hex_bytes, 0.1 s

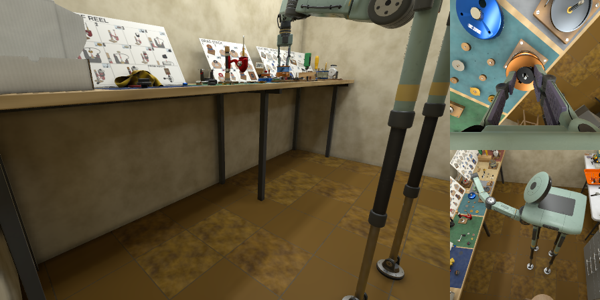R 346 -89 1416, 0 100 0, 99 0 -16, 33. Base. Camera 802, -1 30 95, 100 2 0

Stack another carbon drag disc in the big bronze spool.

800800800800800800A40800800800
